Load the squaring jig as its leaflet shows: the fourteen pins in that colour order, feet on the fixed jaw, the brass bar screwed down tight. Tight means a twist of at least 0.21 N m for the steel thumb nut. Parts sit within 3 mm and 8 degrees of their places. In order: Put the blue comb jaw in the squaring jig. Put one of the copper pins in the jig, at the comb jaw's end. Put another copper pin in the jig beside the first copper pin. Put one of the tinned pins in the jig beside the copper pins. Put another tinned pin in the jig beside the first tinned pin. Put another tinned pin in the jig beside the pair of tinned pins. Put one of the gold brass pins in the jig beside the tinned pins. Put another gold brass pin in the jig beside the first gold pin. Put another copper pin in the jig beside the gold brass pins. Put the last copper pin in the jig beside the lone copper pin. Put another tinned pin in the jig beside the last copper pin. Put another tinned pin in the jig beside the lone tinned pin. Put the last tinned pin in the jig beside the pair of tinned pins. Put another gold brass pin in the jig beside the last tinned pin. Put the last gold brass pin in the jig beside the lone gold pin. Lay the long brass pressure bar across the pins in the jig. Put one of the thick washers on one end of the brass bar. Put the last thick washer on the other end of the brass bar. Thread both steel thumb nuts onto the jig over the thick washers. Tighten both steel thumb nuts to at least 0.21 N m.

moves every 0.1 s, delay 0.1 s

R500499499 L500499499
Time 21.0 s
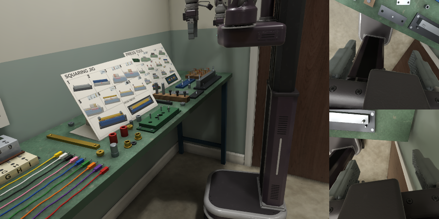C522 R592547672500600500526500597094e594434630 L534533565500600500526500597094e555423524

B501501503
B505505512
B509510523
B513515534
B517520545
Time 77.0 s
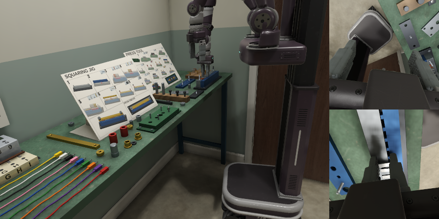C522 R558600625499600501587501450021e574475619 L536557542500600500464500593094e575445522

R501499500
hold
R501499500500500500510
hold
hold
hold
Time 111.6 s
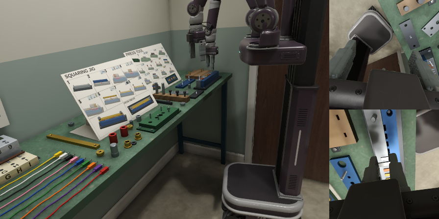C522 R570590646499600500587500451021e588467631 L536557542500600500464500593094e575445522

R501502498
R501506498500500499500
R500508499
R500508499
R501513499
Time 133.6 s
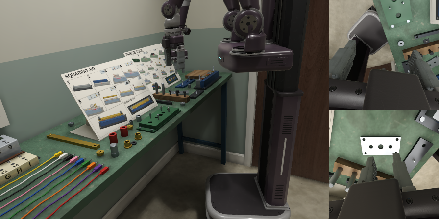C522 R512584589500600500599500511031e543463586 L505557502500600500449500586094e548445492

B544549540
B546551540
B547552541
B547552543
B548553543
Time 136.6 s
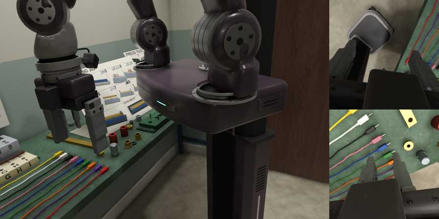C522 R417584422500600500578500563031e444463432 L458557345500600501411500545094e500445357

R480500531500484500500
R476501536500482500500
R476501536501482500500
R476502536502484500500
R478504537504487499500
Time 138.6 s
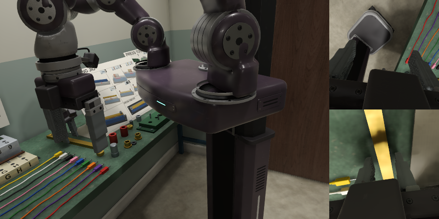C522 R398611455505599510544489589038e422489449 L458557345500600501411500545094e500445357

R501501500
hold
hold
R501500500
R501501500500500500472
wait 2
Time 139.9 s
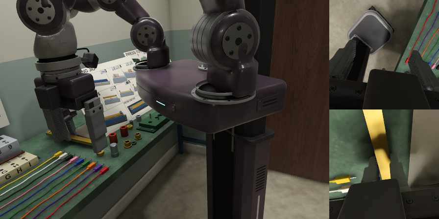C522 R398606455504599510544489589022e423486449 L458557345500600500411500545094e500445357

R500436500
R500437500
R501438499
R501438499500500501500
R502438499498500502500
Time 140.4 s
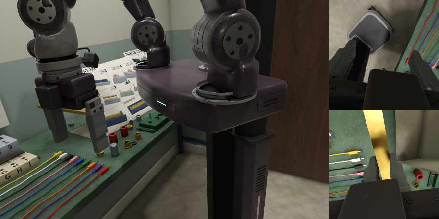C522 R398574454504599510544489589022e438462449 L458557345500600501411500545094e500445357

R504438498496501502500
R506438498495502503500
R506442497495502503500
R504463498496502502500
hold
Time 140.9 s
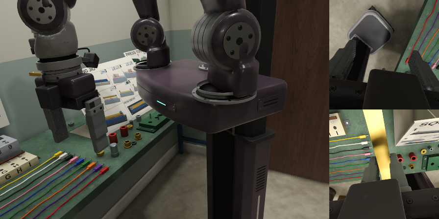C522 R400541454500600502546498589022e458446450 L458557345500600501411500545094e500445357

R500497500
hold
hold
hold
R503496499
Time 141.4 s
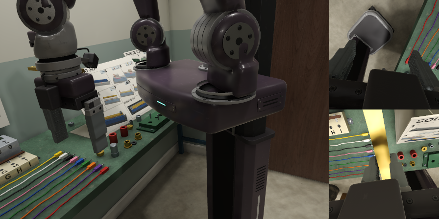C522 R400539454500600501547499588022e459446451 L458557345500600501411500545094e500445357

R503496499
hold
hold
hold
B497497494
B491491483
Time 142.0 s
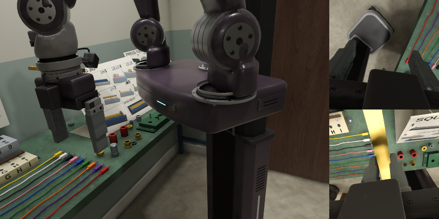C522 R401538453500600501547500588022e460445451 L458557345500600501411500545094e500445357

B484484472
R503497505 B477478461
B472473451
B467469442
B462466435
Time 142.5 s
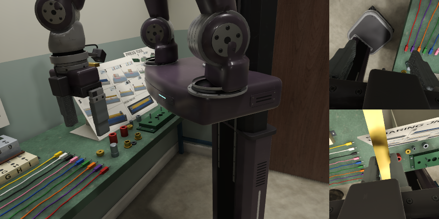C522 R411538481500600501558499582022e470445471 L455557366500600501417500556094e498445373

B459464430
B457462426
B456461425
B456460425
B457461427
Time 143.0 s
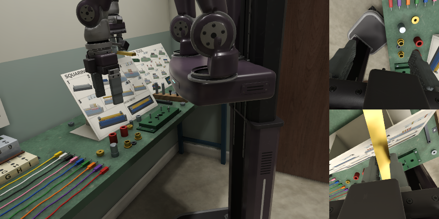C522 R446538536500600501578500563022e500445510 L457557414500600500435500576094e501445408

B460464431
B463467436
B468470444
B473475453
B479481463
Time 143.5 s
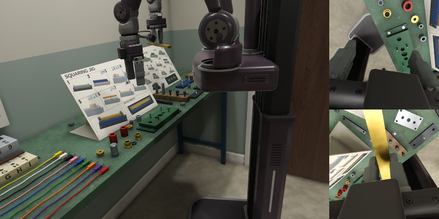C522 R492538578500600501591500541022e537445539 L472557457500600500456500590094e512445440

B485486474
B492492486
hold
hold
hold
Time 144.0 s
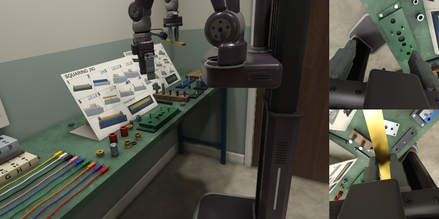C522 R510538589500600501594500533022e551445546 L479557470500600500464500593094e517445450

hold
hold
hold
hold
hold
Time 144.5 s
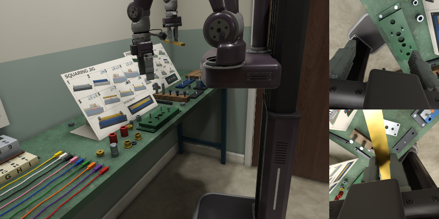C522 R509538589500600501594500533022e551445547 L479557470500600500464500593094e518445450

R513511508500508500500
R526526517500516500500
R531532521500518500500
R532531521500518500500
R531530521501518500500
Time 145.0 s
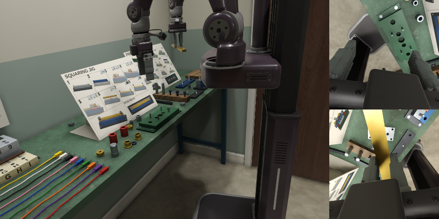C522 R518549595500600500599500515022e551448553 L479557470500600500464500593094e518445450

R530530520501519500500
R530530520501519500500
R531530520500518500500
R531531520500518500500
R530530520501518499500
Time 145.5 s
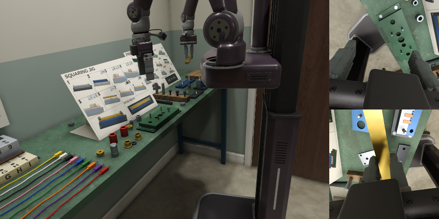C522 R534567608499600500598501479022e552457567 L479557470500600500464500593094e517445450

R530530520501518499500
R528528518501517500500
R518516510501511500500
hold
hold
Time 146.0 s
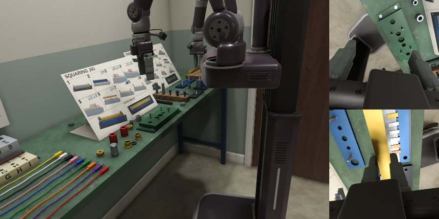C522 R547583619500600500587501451022e557468581 L479557470500600500464500593094e517445450

hold
R501497499
hold
R501498500
R501498501
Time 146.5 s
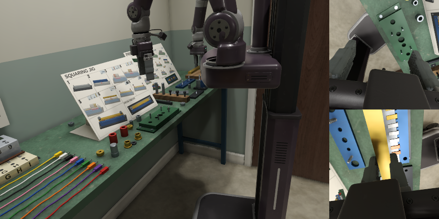C522 R547583619500600501587500451022e557468581 L479557470500600500464500593094e517445450

hold
hold
R517498515
R533500531
R535507534500501500500
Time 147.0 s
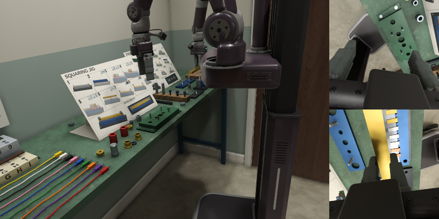C522 R550584622500600501587500451022e559470583 L479557470500600500464500593094e517445450

R530512528
R517507515
hold
R500496498
R500496498500500500500
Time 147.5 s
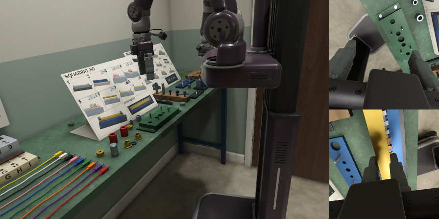C522 R562588634500600500587500450022e565477590 L479557470500600500464500593094e517445450

hold
R501498500
R501499499
R501500497
R501502497
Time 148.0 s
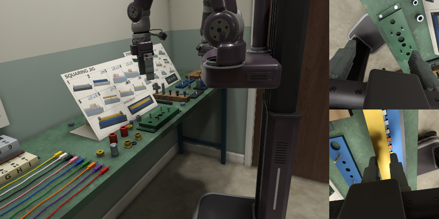C522 R562589634500600500587500450022e565477590 L479557470500600500464500593094e517445450

R501502498
R501502499
R501503499
R500505499
R500508499
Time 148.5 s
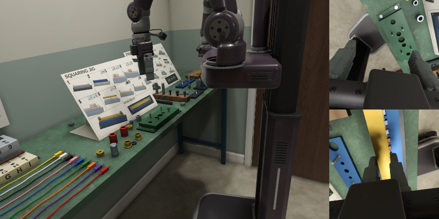C522 R562590634500600500587500450022e565479591 L479557470500600500464500593094e517445450

R501498499
hold
R500497501
hold
hold
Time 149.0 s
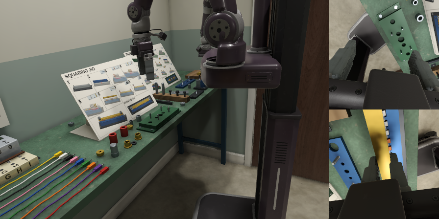C522 R562590634500600500587500450022e565479591 L479557470500600500464500593094e517445450

hold
R500498498
R501499498
R501500498
hold
hold
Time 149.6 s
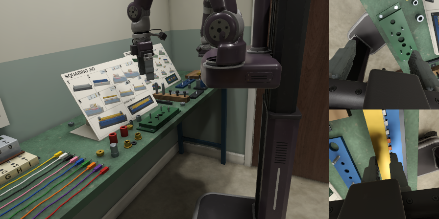C522 R562590634500600500587500450022e565479591 L479557470500600500464500593094e517445450

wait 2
R501500497
R500500498
hold
R499500499
R500500500
hold
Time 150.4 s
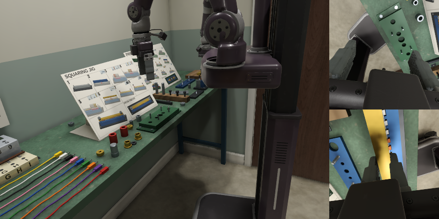C522 R562590634500600500587500450022e565479591 L479557470500600500464500593094e517445450

R501499501
hold
R501500500
R502499499
R501499498
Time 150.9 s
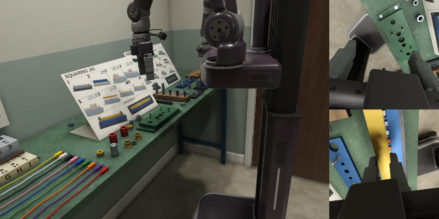C522 R562590634500600500587500450022e565479591 L479557470500600500464500593094e517445450

hold
R500499497
R499499496
R498500496
R498500498
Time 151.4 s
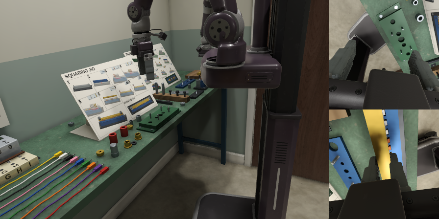C522 R562590633500600500587500450022e565478591 L479557470500600500464500593094e517445450

hold
R501497500
R501498500501500500500
R501499500
R501500500501500499500
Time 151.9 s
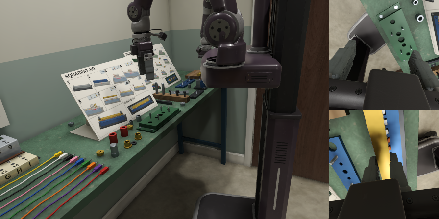C522 R562592633501600500587500450022e565479591 L479557470500600500464500593094e517445450

R501500500
R501500500
R501500500501499499500
R501500500
R501500500502500500500
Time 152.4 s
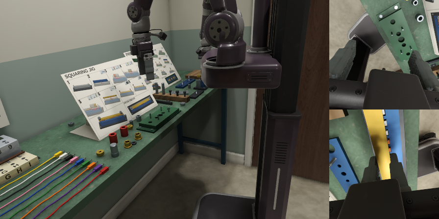C522 R562593633502600501587499451022e565481592 L479557470500600500464500593094e517445450

R501500500
R501500500
R501500500
R500500499
R501500499
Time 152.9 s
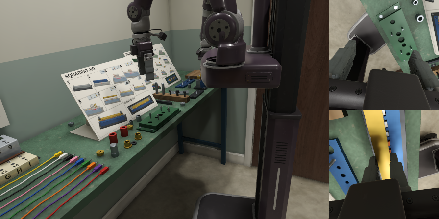C522 R562595633502600501587499450022e565482592 L479557470500600500464500593094e517445450

R501500499
R501500499
R501500499501501499500
R501500499
R500500499
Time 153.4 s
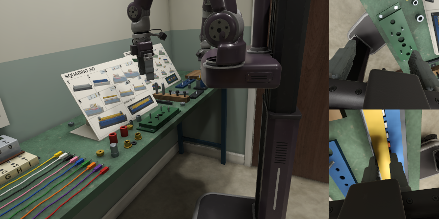C522 R562597633502600502587499450022e564483593 L479557470500600500464500593094e517445450

R501500499
R501501499501500500500
hold
R501500499501499499500
hold
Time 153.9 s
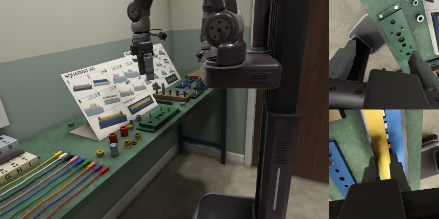C522 R562598633502600503587499450022e564484593 L479557470500600500464500593094e517445450

R501501499
hold
R501501499500500500500
R500501499500501500500
hold
R500500499501501500500
R500497499500500500500
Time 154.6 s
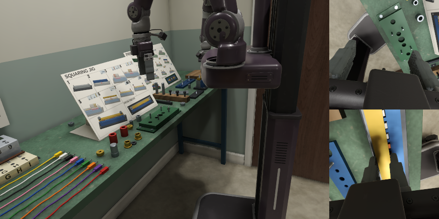C522 R562598633502600503587500450022e564484593 L479557470500600500464500593094e517445450

hold
hold
hold
hold
R501498499499500501500
R501499499498500502500
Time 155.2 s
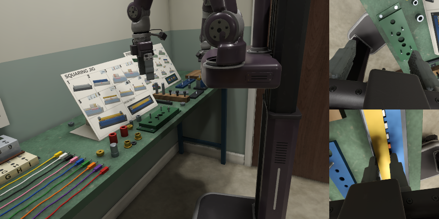C522 R562598633502600503587499450022e564483593 L479557470500600500464500593094e517445450

R501499499497500503500
hold
R501498499
hold
hold
R501497499500500500500
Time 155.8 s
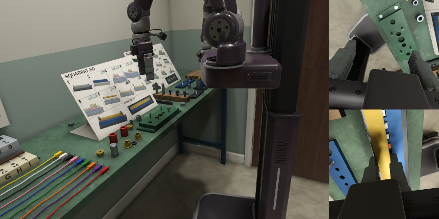C522 R562598633500600500587500450022e565484594 L479557470500600500464500593094e517445450

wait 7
R501499499500500500510 L490518482500495500460
R501495499500500500509 L479536465500489500460
R500476497 L474542460500487500460
R497458494 L474542460500487501472
R491464477500496500500 L477544462499487501500
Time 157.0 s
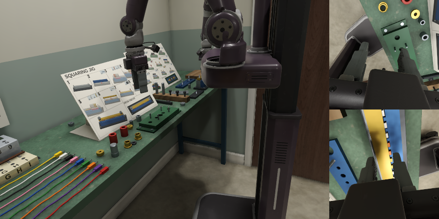C522 R562594633500600500587500450031e566481592 L471570458501600501452500588053e504452448

R484481458499492500500 L481547467499489501500
R480493450499491500500 L487549478499493502500
R479498448499490500500 L494547489
R480499447499490500500 L498529496
R482499450499491500500 L500508498500500501500
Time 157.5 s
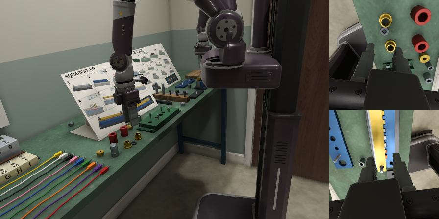C522 R554583613500600501593500462031e560466579 L463596444501600500439501579034e484472442

R489499468
R497500487499498501500
hold
hold
hold
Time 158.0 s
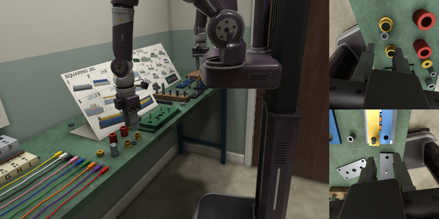C522 R549583599500600501596500470031e557463572 L463598444500600500439500579034e483474442

R501499499 L501500499
R501499498
R500499498
hold
hold
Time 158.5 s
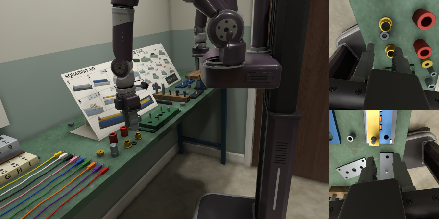C522 R548584599500600500596500470031e557463572 L463598444500600500439500579034e483474442

hold
L501502500500494500500
L501506500500489500500
L501507499500487500500
L500508499500487501500
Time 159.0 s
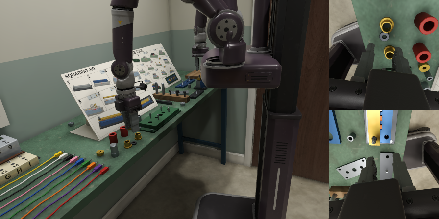C522 R548584599500600500596500470031e557463572 L463600444501600500431500572034e482475442

L500514500500489501500
L501518500500492500500
L501512499
hold
hold
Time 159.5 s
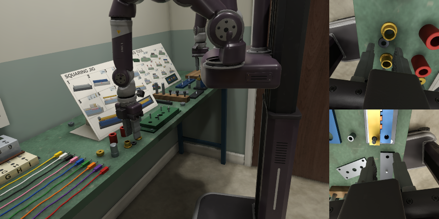C522 R548584599500600500596500470031e557463572 L462607444500600500421500561034e479482442

hold
L501500500
L501502500
L501504499
L501505499
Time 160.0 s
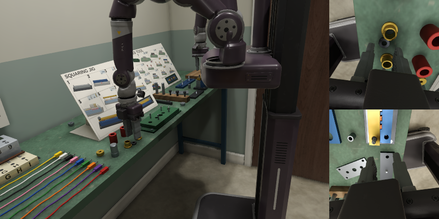C522 R548584599500600500596500470031e557463572 L463608444500600500421500561034e479482442

L500505499
L500504500
L501505500
L501505499
L500505499
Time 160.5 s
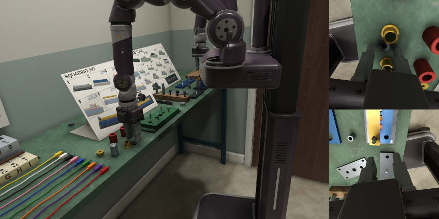C522 R548584599500600500596500470031e557463572 L463611444500600500421500561034e478485443

L500504499
L501504500
L501505500
hold
L501501499
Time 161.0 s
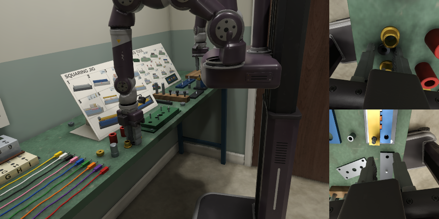C522 R548584599500600500596500470031e557463572 L463614444500600500421500561034e477488443

L501500499
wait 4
L500499500
hold
hold
L500500499500500500476
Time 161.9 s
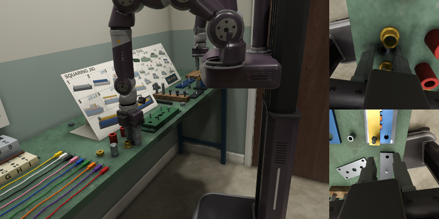C522 R548584599500600500596500470031e557463572 L463614444500600500421500561034e476488443

hold
hold
L501499500
L501498500
L501487499
L501471499
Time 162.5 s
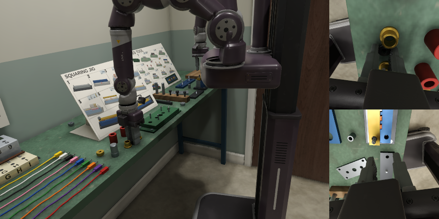C522 R548584599500600500596500470031e557463572 L463614444500600500421500561021e476488443

L501454499
L501442500500500500500
L507446507500503499500
L513458517500507499500
L520475528500512499500
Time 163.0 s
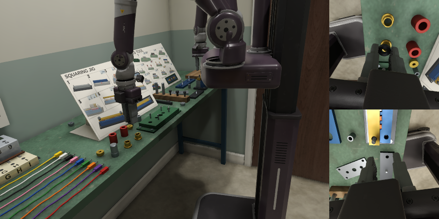C522 R548584599500600500596500470031e557463572 L464590446499600500422499562021e488467443

L526490539500517499500
L529498544500519499500
L531500544501519499500
L522500530502513499500
L510500511
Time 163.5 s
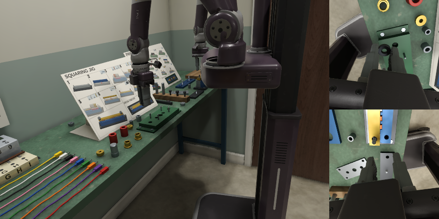C522 R548584599500600500596500470031e557463572 L476583467499600499444500583021e499460457

L503500501501501499500
hold
hold
B501499497
B502496490
